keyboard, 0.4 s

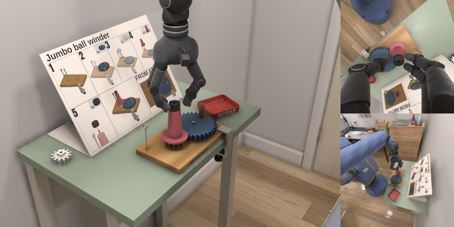R 7 494 894, -1 100 0, -98 -1 -21, 36, tips 0 -30 177, 15 28 178, -15 28 178. Base. Camera 651, -1 51 86, 100 1 0

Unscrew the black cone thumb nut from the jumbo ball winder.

> a1 f1 s1 e35
